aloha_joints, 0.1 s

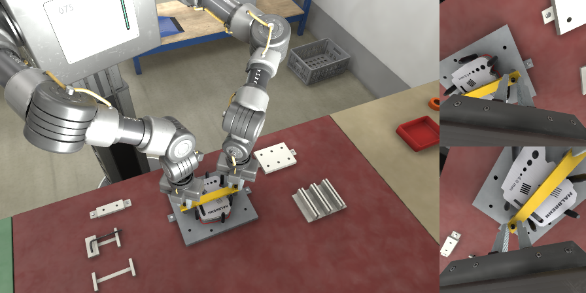R joints 94 -4 -129 83 -51 9 -126, 512 -28 68, -1 0 -100, 82 58 0, 19. L joints 83 13 -105 76 -72 -3 100, 558 128 68, 0 0 -100, 81 58 0, 19. Torso joints 858. Camera 914 -244 911, -47 40 -79, 63 78 2
[1.441, 0.224, -1.838, 1.333, -1.259, -0.056, 1.739, 0.17, 1.645, -0.072, -2.254, 1.451, -0.890, 0.156, -2.204, 0.17, 0.858]

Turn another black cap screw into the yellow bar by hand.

[1.444, 0.224, -1.838, 1.333, -1.259, -0.052, 2.174, 0.00, 1.668, -0.095, -2.304, 1.456, -0.840, 0.182, -2.610, 0.00, 0.858]
